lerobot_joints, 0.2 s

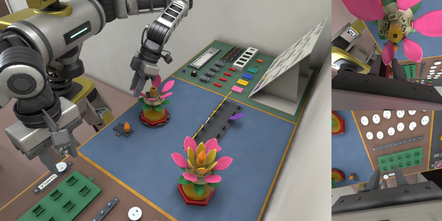R joints 111 84 -89 129 -74 105 59, 300 -330 237, 0 0 -100, -21 -98 0, 38. L joints 94 39 -96 127 -70 67 -51, 262 40 150, -29 -32 -90, 71 -70 2, 30. Torso joints 394. Base. Camera 607 -522 633, -28 69 -66, 92 39 1
{"right_j1.pos": 110.8, "right_j2.pos": 84.4, "right_j3.pos": -89.0, "right_j4.pos": 128.6, "right_j5.pos": -74.4, "right_j6.pos": 105.5, "right_j7.pos": 58.6, "right_grip.pos": 35, "left_j1.pos": 94.2, "left_j2.pos": 38.9, "left_j3.pos": -96.1, "left_j4.pos": 127.3, "left_j5.pos": -70.3, "left_j6.pos": 67.3, "left_j7.pos": -51.4, "left_grip.pos": 27, "t1.pos": 394.2, "forward.pos": 0.0, "left.pos": 0.0, "turn_left.pos": 0.0}

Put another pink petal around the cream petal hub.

{"right_j1.pos": 110.8, "right_j2.pos": 84.4, "right_j3.pos": -89.0, "right_j4.pos": 128.6, "right_j5.pos": -74.4, "right_j6.pos": 105.5, "right_j7.pos": 58.6, "right_grip.pos": 35, "left_j1.pos": 94.4, "left_j2.pos": 38.9, "left_j3.pos": -95.8, "left_j4.pos": 127.2, "left_j5.pos": -69.9, "left_j6.pos": 67.6, "left_j7.pos": -51.5, "left_grip.pos": 35, "t1.pos": 394.1, "forward.pos": 0.0, "left.pos": 0.0, "turn_left.pos": 0.0}
